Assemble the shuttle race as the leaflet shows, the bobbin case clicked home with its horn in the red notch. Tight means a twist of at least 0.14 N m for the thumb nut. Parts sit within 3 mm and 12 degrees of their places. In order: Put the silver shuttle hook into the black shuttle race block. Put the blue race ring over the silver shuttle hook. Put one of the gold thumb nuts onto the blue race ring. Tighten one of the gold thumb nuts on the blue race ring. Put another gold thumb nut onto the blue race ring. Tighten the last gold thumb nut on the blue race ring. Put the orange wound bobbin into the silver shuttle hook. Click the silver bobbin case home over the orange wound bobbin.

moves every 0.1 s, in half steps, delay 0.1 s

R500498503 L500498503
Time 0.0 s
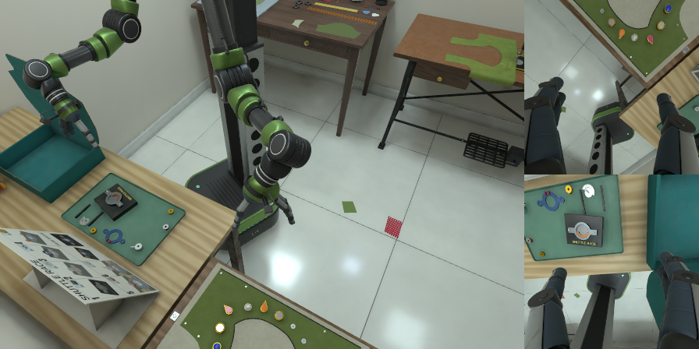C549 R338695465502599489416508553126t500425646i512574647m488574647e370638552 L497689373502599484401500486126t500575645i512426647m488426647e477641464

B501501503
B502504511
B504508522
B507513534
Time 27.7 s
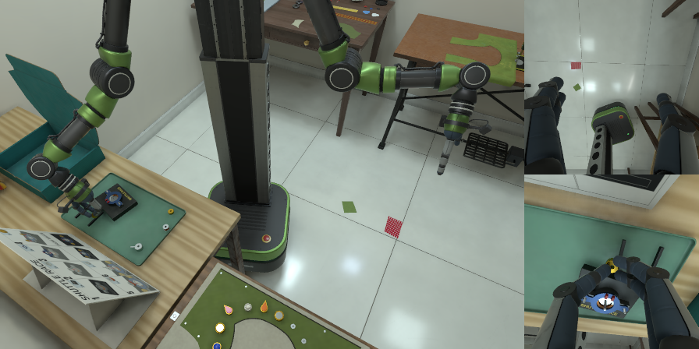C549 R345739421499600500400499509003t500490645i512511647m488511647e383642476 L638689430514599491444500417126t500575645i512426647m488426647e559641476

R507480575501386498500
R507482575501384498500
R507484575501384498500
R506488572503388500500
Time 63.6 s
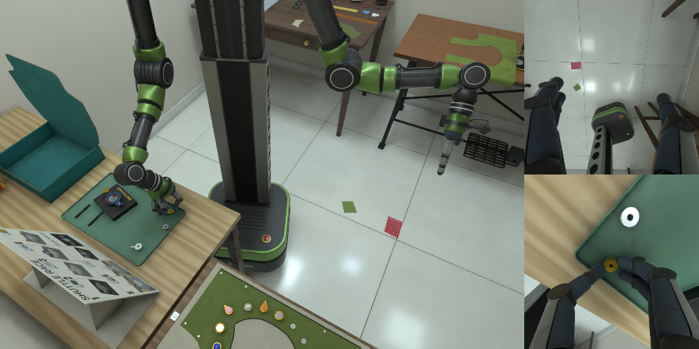C549 R409748426500600500406500466014t500484646i512516646m488516647e408650494 L639689430514599491444500417126t500575645i512426647m488426647e558641476

Rt500506500i500495500m500495500
Rt500506500i500495500m500495500
Rt500500499i500495500m500495500
Rt500499500i500500499m500494500
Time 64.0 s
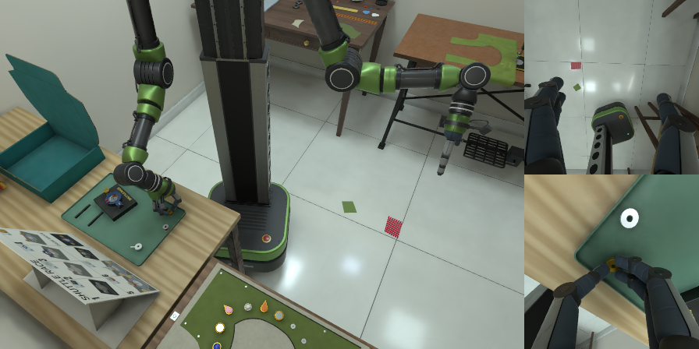C549 R409748426500600500406500467005t500489646i512512647m488511647e408650494 L638689430514599491444500417126t500575645i512426647m488426647e558641476

Rt500504498i500497498m500497498
Rt500510496i500494497m500495497
Rt500511496i500493498m500494497
Rt500510496m500493497
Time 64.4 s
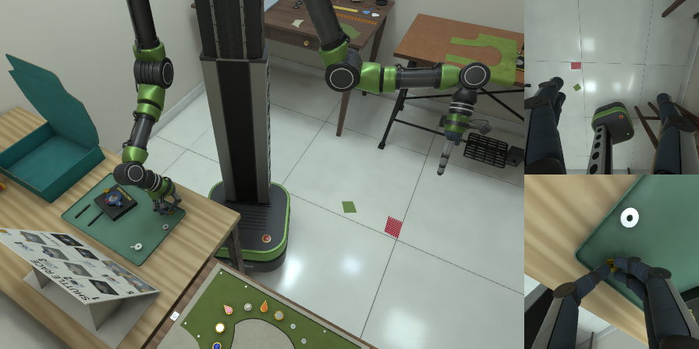C549 R409748426500600500406500467003t500490645i512511646m488510647e408650494 L638689430514599491444500417126t500575645i512426647m488426647e558641476

Rt500510496i500492497
Rt500511496
Rm500492496
Rt500511495i500491496
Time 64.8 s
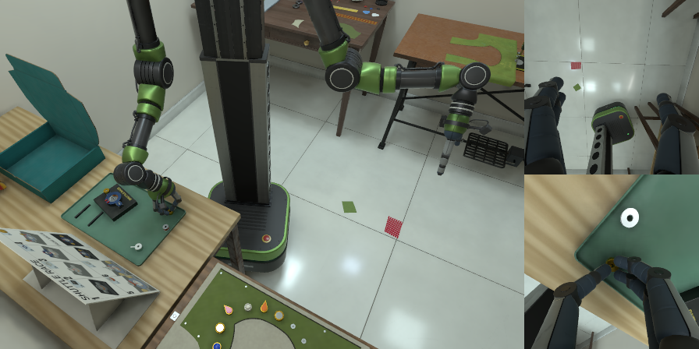C549 R409748426500600500406500466003t500491645i512512647m488510647e408650494 L639689430514599491444500417126t500575645i512426647m488426647e558641476

Rt500512494i500490496m500491496
Rm500490496
R493494502500496500500
R485484503500488500500
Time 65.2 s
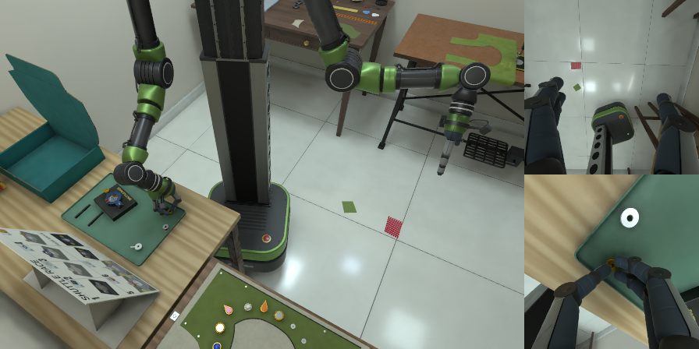C549 R409748426500600500406500466003t500491645i512512647m488510647e408650494 L638689430514599491444500417126t500575645i512426647m488426647e558641476

R468472505500470500500
R445468507500450500500
R421466509500428500500
R403468512500414500500
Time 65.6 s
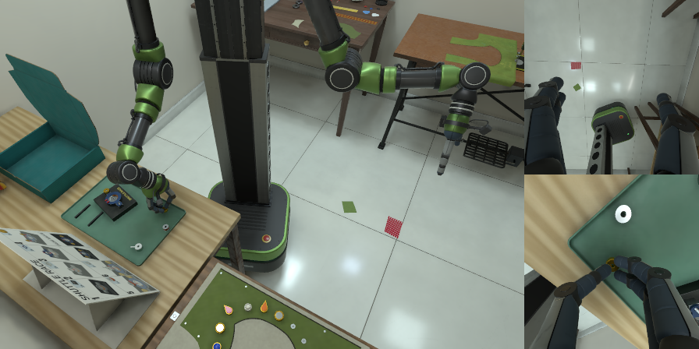C549 R402744427500600499417499444003t500491645i512512647m488510647e407650493 L638689430514599491444500417126t500575645i512426647m488426647e558641476

R395468513503406500500
R390468512502402501500
R390470512502400501500
R389472514502400501500
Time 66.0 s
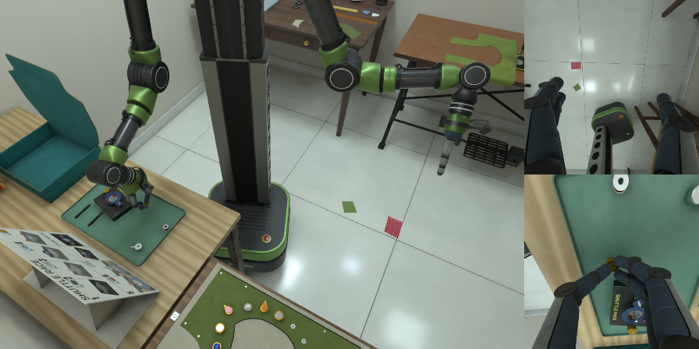C549 R384738429500600499459499409003t500491645i512512647m488510647e405649488 L638689430514599491444500417126t500575645i512426647m488426647e559641476

R396476514502404501500
R405482513502412501500
R420488510500428503500
R437498508500446503500
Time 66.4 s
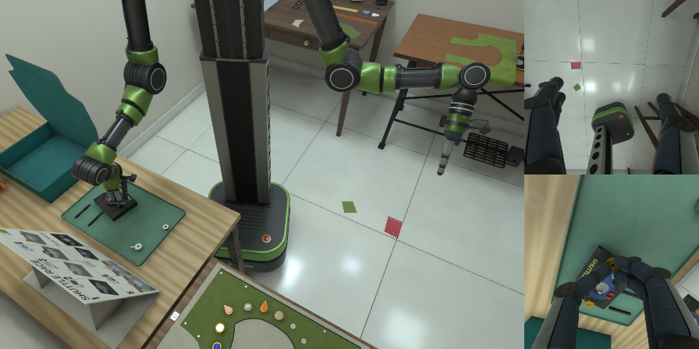C549 R368735431501600499509499400003t500491645i512512647m488510647e403649487 L638689430514599491444500417126t500575645i512426647m488426647e559641476

R459502506500464503500
hold
hold
hold
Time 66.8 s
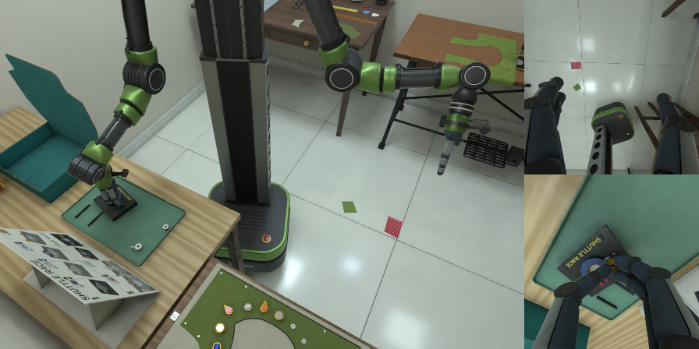C549 R363735431500600500525500403002t500491645i512512647m488510647e403649487 L638689430514599491444500417126t500575645i512426647m488426647e559641476

hold
R496502502
R496504502
R494508501
R497508500
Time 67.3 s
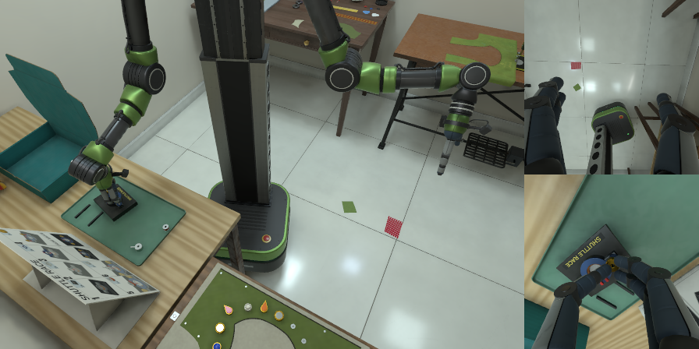C549 R362736431500600500525500403002t500491645i512512647m488510647e402649486 L638689430514599491444500417126t500575645i512426647m488426647e559641476

R499510502
R499512502
R499512502
R497512503
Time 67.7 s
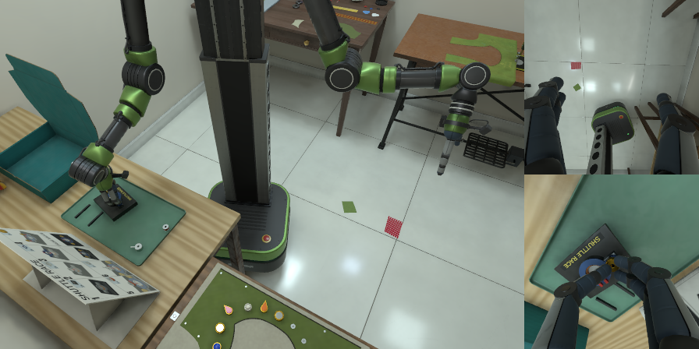C549 R362738431500600500525500403002t500491645i512512647m488510647e402648485 L638689430514599491444500417126t500575645i512426647m488426647e559641476

R497510503
R497506503
R497500503
hold
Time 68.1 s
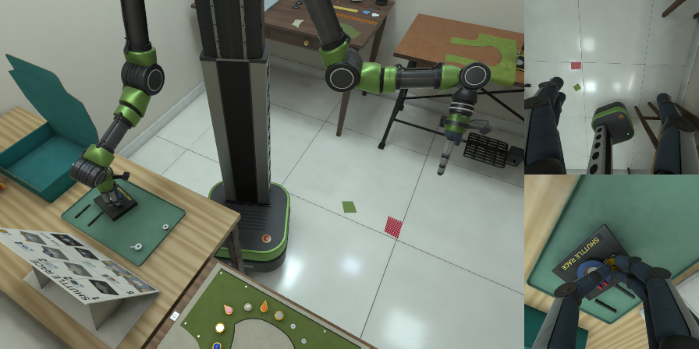C549 R362739431500600500525500403002t500492645i512513647m488510647e402648485 L639689430514599491444500417126t500575645i512426647m488426647e558641476

hold
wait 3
R497500503500546500500t500514493i500487494m500488494
R497500503500592500500t500520489i500482492m500483492
R497500503500628500500t500521488i500481491m500482491
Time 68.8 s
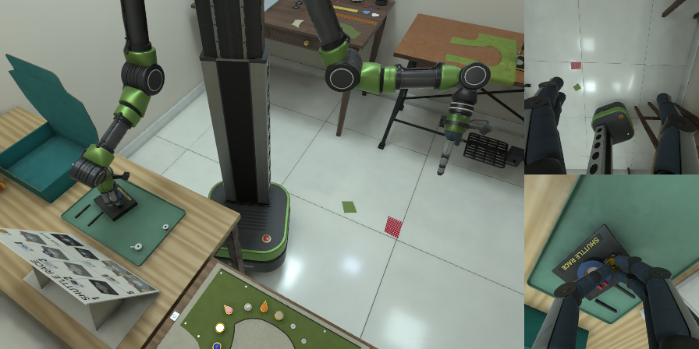C549 R362739431500600499514499401002t500492645i512513647m488510647e400648484 L639689430514599491444500417126t500575645i512426647m488426647e558641476

R496500502500640500500
R496500502500642500500
R494500501500644500500
R494500501500644500500
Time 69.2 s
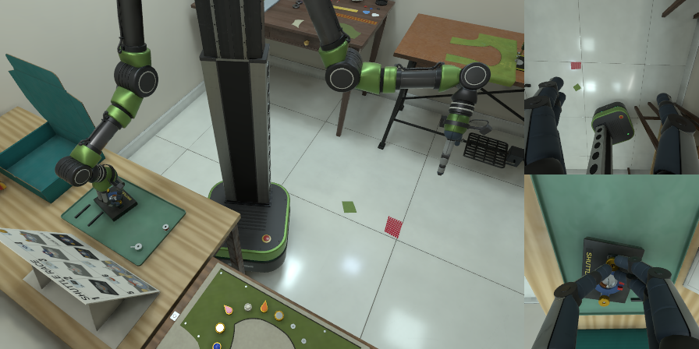C549 R363739431499600500439499421002t500491645i512512647m488510647e396647483 L639689430514599491444500417126t500575645i512426647m488426647e558641476

R493500502500644500500
R493500502500644500500
R493500502500644500500
R493500502499646502500
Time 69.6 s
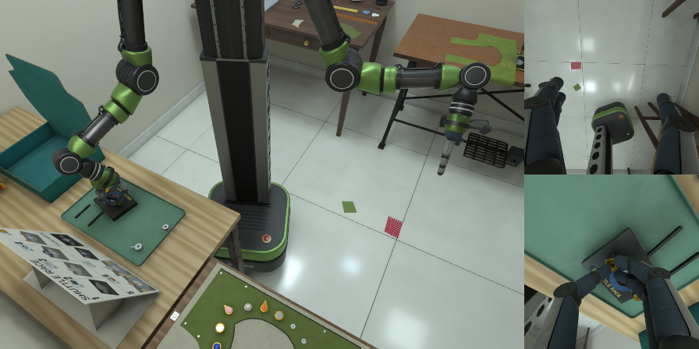C549 R363739431500600500400500491002t500491645i512512647m488509647e399649489 L639689430514599491444500417126t500575645i512426647m488426647e558641476

R493500502499646502500
R492500504499646502500
R492500504499644502500
R492500504500644503500
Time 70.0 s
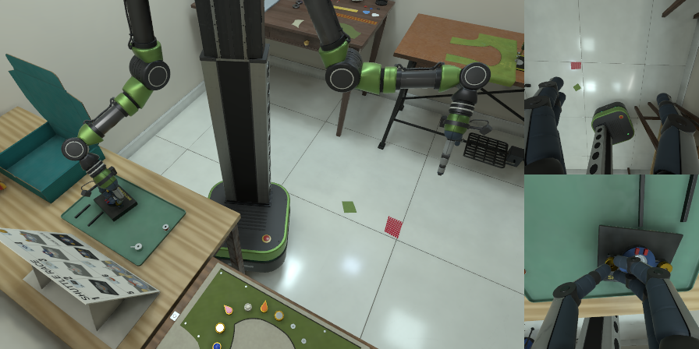C549 R363739431501600500427500568002t500490645i512511647m488509647e408650500 L639689430514599491444500417126t500575645i512426647m488426647e558641476

R492500504500642503500
R492500504500630503500
R492500507500616503500
R492500507500602503500i500483492m500485492
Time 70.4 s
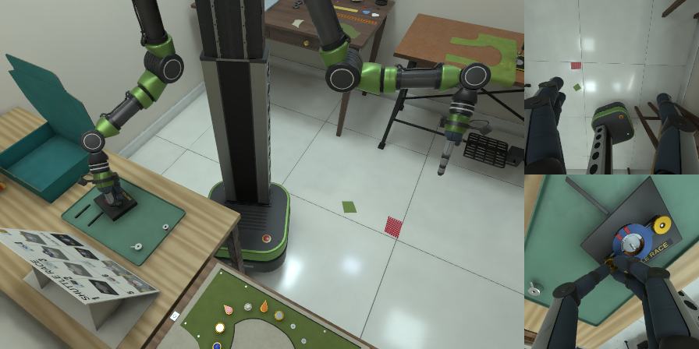C549 R363739431501600500498500600002t500490645i512511647m488508647e416650508 L639689430513599491444500417126t500575645i512426647m488426647e558641476

R492500507500582503500t500515493i500490495m500491495
R492500507500562503500t500500498i500500498m500503498
R492500507500536503500t500491501i500507500m500510500
R492500507500518503500t500490500i500508500m500511500
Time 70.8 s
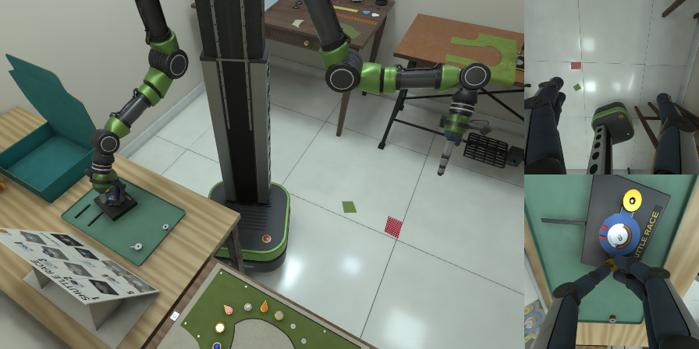C549 R363739431501600500543500591003t500489644i512510646m488509645e417649511 L639689430514599491444500417126t500575645i512426647m488426647e558641476

Rt500490501
Rt500496501m500504501
hold
hold
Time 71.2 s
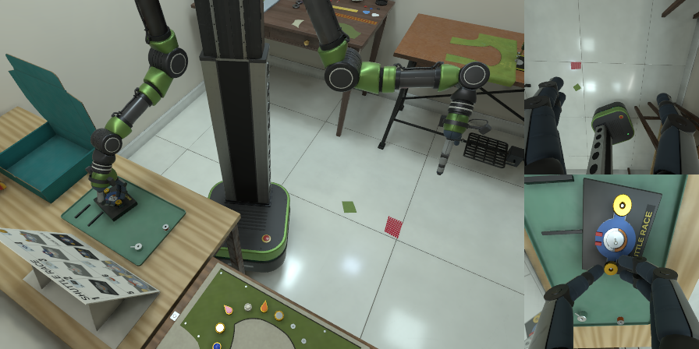C549 R362739432500600500547500588022t500480645i512518646m488519646e417649512 L638689430514599491444500417126t500575645i512426647m488426647e558641476

hold
hold
hold
R500500503
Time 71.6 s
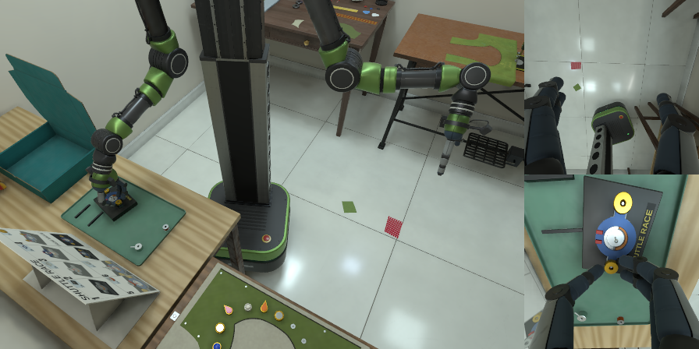C549 R362739431500600500547500588022t500480646i512519646m488519647e417649512 L639689430514599491444500417126t500575645i512426647m488426647e559641476

hold
hold
hold
R499500502500496500500
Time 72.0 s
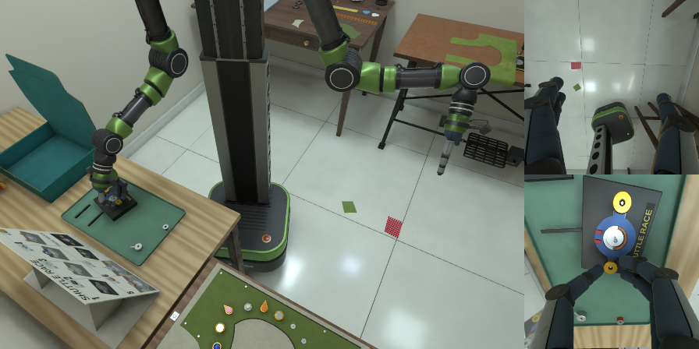C549 R363739431500600500547500588022t500480646i512519646m488519647e417649512 L639689430514599491444500417126t500575645i512426647m488426647e559641476

R497500503500472500500
R497500503501446498500
R497500500500424500500
R498500499500402500500
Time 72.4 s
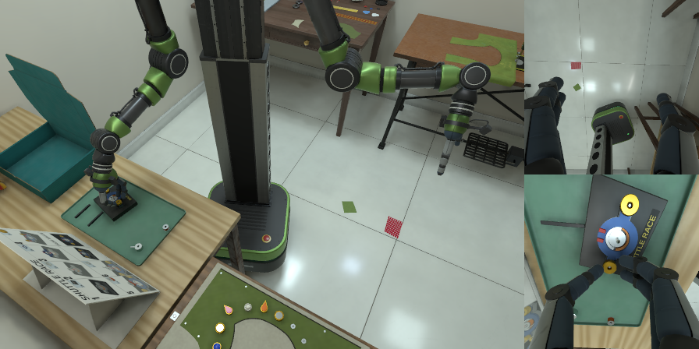C549 R363739432500600501524499597022t500480646i512519646m488519647e417650510 L639689430514599491444500417126t500575645i512426647m488426647e559641476

R498500499500382500500
R497498497498366499500
R497498497498358499500
R496498499498356499500
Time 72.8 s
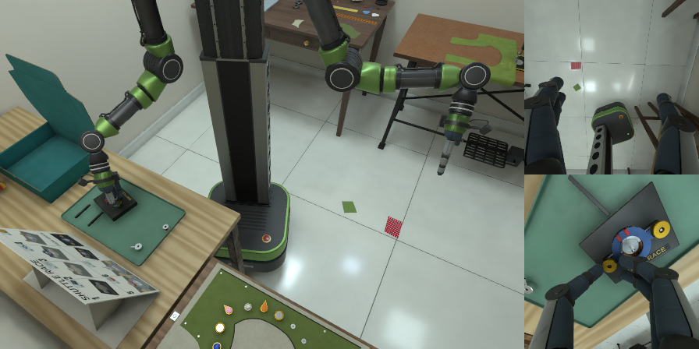C549 R363739431499600501454499589022t500480646i512519646m488519647e411650503 L639689430514599491444500417126t500575645i512426647m488426647e559641476

R497500500498356499500
R499500502501358498500
R499500502501358498500
R499500502503358500500
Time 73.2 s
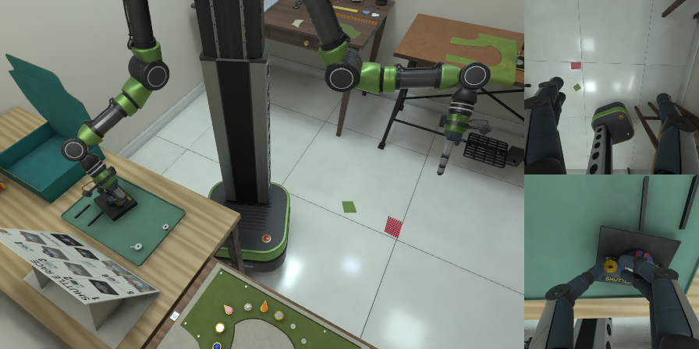C549 R363739431499600499403499526022t500480646i512519646m488519647e401649493 L638689430514599491444500417126t500575645i512426647m488426647e559641476

R499498502503356500500
R499498502503356500500
R500498500503358500500
R500500500501358498500
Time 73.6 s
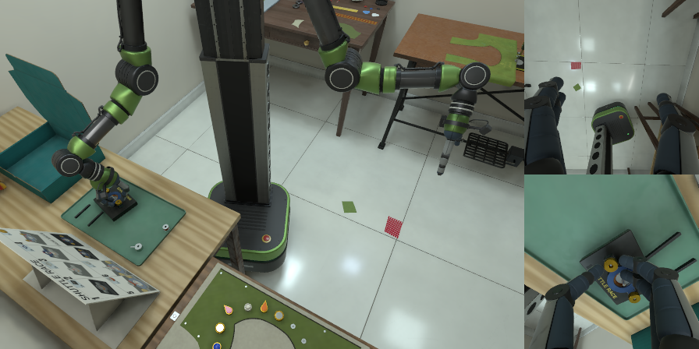C549 R362739431499600499416499446022t500480646i512519646m488519647e396647484 L638689430514599491444500417126t500575645i512426647m488426647e559641476

R502500501501358498500
R500500500501358498500
R502500501503358500500
R500500503502358501500
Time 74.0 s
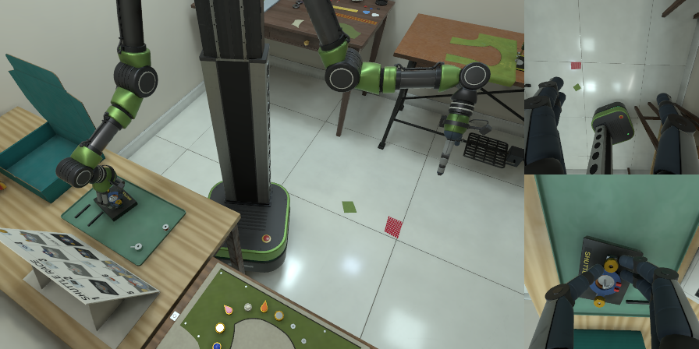C549 R363739431500600499483499401022t500480646i512519646m488519647e399647482 L638689430514599491444500417126t500575645i512426647m488426647e559641476

R500498503502358501500
R500500503500358500500
R499500502500358500500
R499500502500356500500
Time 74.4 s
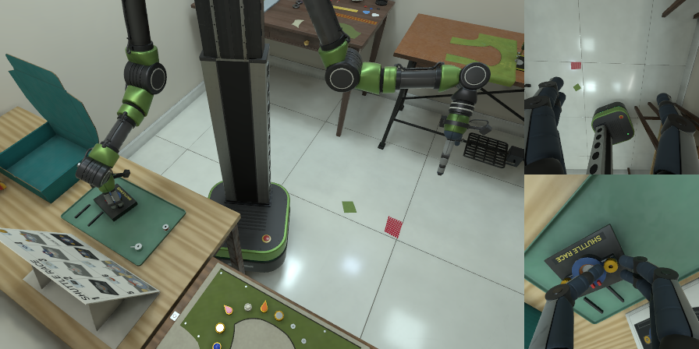C549 R363739430500600500562499421022t500480646i512519646m488519647e405649490 L639689430514599491444500417126t500575645i512426647m488426647e559641476

R499500502499356502500
R500500503499358502500
R500500503499358502500
R500500503499364502500
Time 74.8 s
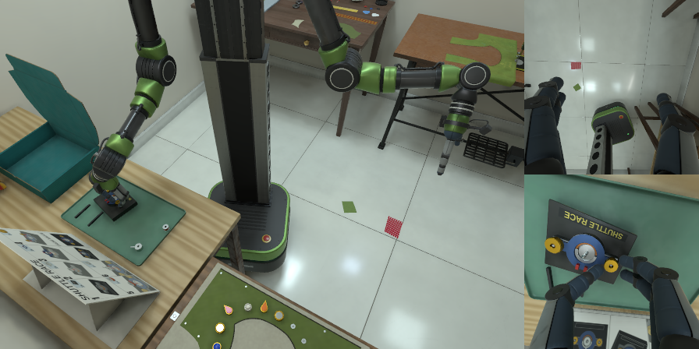C549 R363739430500600500600500493022t500480646i512519646m488519647e410650503 L638689430514599491444500417126t500575645i512426647m488426647e559641476

R500500503500374500500
R499500502498384499500t500506499i500495500m500494499
R499500502498398499500
R496500502497410500500t500506500m500494500
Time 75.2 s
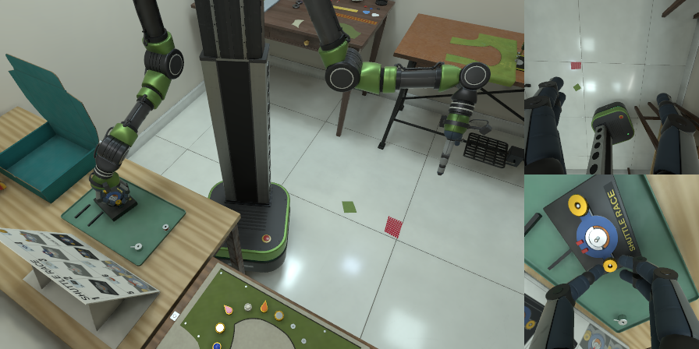C549 R364739431501600501581499559015t500483646i512516647m488516646e415650510 L639689430514599491444500417126t500575645i512426647m488426647e559641476

R494498501496438502500t500499500i500495500m500495500
R496500502t500499500i500495500m500496500
Rt500498500i500495500m500495500
Ri500499500m500495500
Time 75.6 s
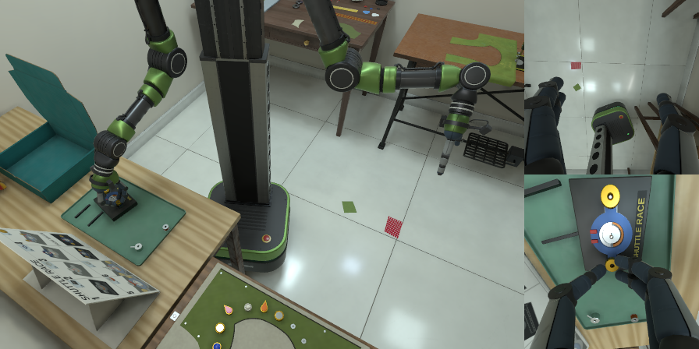C549 R363739430499600500562501579010t500483646i512512647m488511646e416649512 L639689430514599491444500417126t500575645i512426647m488426647e559641476

Ri500501500m500495500
Ri500501500m500495500
Rt500505498i500495498m500497498
Rt500513495i500489496m500492496
R499500502501518498500t500520491i500483493m500486492
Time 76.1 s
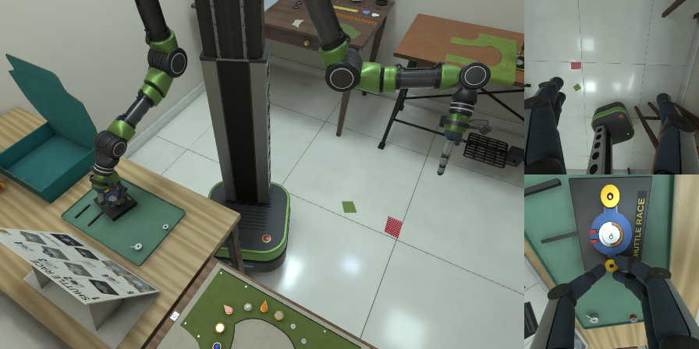C549 R363739430500600500562501579007t500485645i512511647m488507647e416649512 L639689430514599491444500417126t500575645i512426647m488426647e559641476

R497500500501544498500t500519490i500482492m500484492
R497500500500568500500t500514493i500485493m500487493
R499500502500588500500t500511495i500487495m500489495
R499500502499606502500
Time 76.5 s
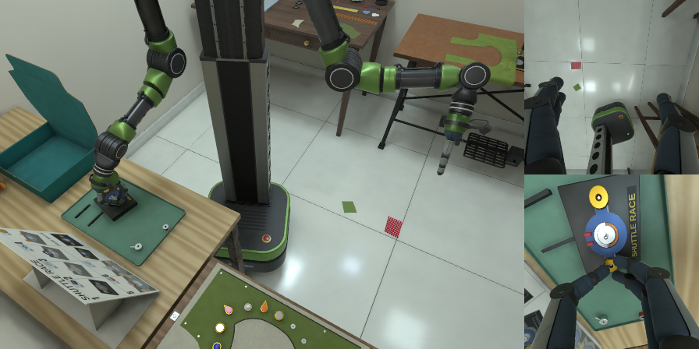C549 R363739430500600500579499561003t500489643i512511647m488507646e415650510 L638689430514599491444500417126t500575645i512426647m488426647e559641476

R496500502499624502500t500512494i500487494
R496500502499636502500
R496500502500642500500t500514494i500486494m500489494
R497500503500642500500t500515493i500485493m500488493
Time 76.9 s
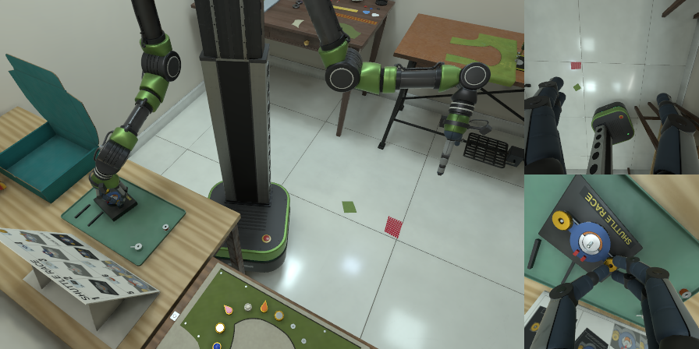C549 R363739430500600500600500495003t500488644i512510647m488506646e410650502 L639689430514599491444500417126t500575645i512426647m488426647e559641476

R499500502500642500500t500516492m500487493
R500500503500642500500t500514494i500486494m500488494
R500500503500644500500t500515493i500486493
R500500503501644498500t500514494i500486494m500489494
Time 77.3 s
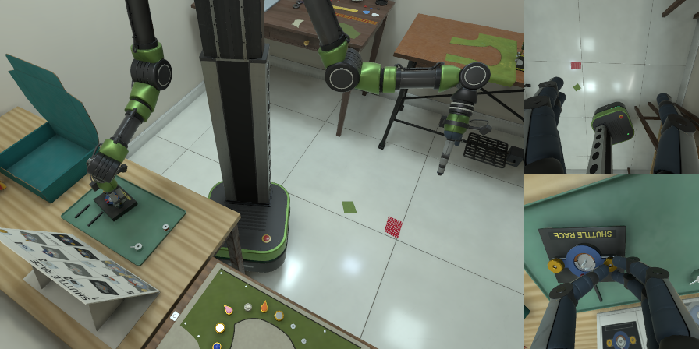C549 R363739430499600499563500423002t500488644i512510647m488506646e404649489 L638689430514599491444500417126t500575645i512426647m488426647e558641476

R502500504501644498500t500516492i500485493m500487493
R503500503500642497500t500518491i500483492m500485492
R503500503500642497500
R504500501498642499500
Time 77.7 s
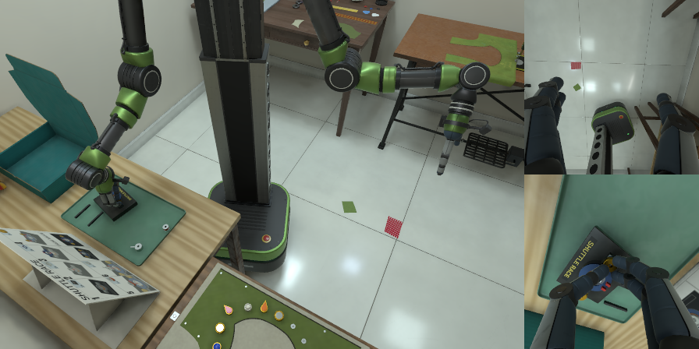C549 R362739431499600500485500401002t500488644i512510647m488506646e398647481 L638689430514599491444500417126t500575645i512426647m488426647e558641476

R504500501498642499500
R506500499498642499500
R504500498497644497500
R504500498497644497500
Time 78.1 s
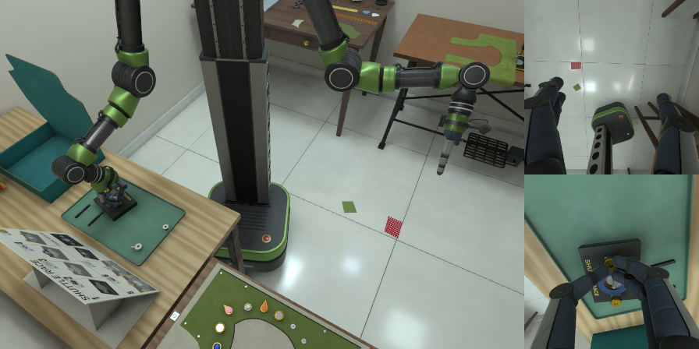C549 R362739431499600501417499444002t500488644i512510647m488506646e396647484 L638689430514599491444500417126t500575645i512426647m488426647e559641476

R503500497496644499500
R504500495497644500500
R502500494497644500500
R502502494497644500500
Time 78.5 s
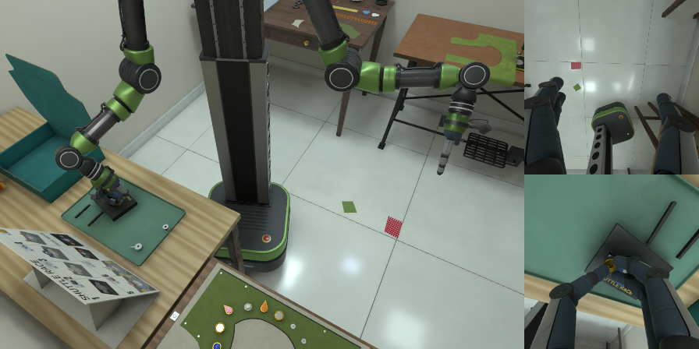C549 R363739431499600502403499523002t500488643i512510647m488506646e402649493 L638689430514599491444500417126t500575645i512426647m488426647e559641476

R501502496494644501500
R499502494496646502500
R498502496496642502500
R498502496496634502500
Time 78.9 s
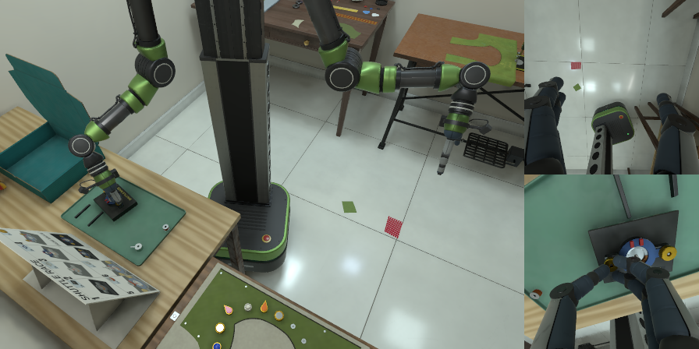C549 R363739431500600502452498588002t500489643i512511647m488507646e411650503 L639689430514599491444500417126t500575645i512426647m488426647e559641476

R497502497496624502500i500482491
R497502497496612502500t500514493i500485493m500488493
R497502497497602503500t500504498i500496497m500499498
R497502497497576503500t500494501i500506499m500509500
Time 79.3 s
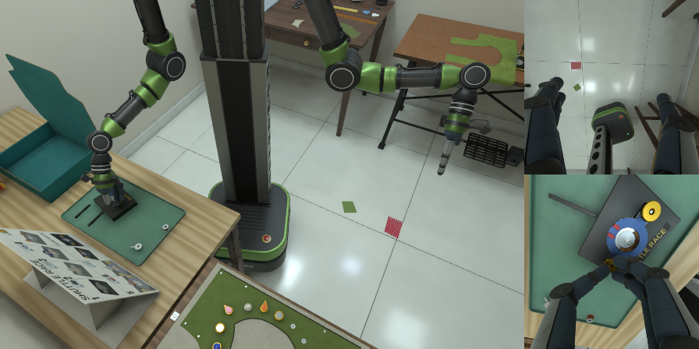C549 R363739431501600502521498598003t500489643i512511647m488507646e416650510 L639689430514599491444500417126t500575645i512426647m488426647e559641476

R497500497496544502500t500491502i500508500m500512501
R497500500t500489503i500509500m500512501
Rt500491503i500505501m500507501
Rt500498501
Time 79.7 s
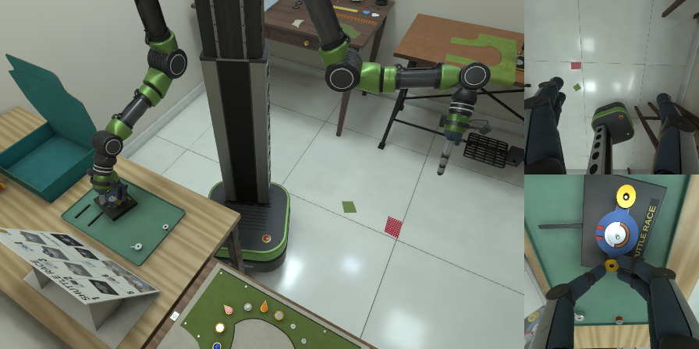C549 R363740430500600500545500589020t500480645i512518646m488517646e416649511 L638689430514599491444500417126t500575645i512426647m488426647e558641476

hold
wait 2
R496500502t500501500
hold
hold
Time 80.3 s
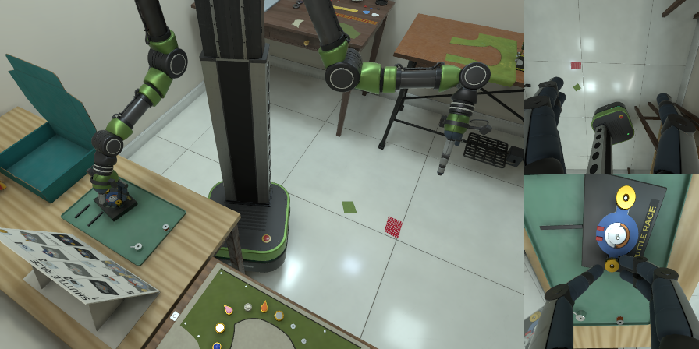C549 R363740430500600500545500589022t500480646i512519647m488519647e416649511 L639689430514599491444500417126t500575645i512426647m488426647e559641476

hold
R497500503500472500500
R497500503502444501500
R499498502500422500500
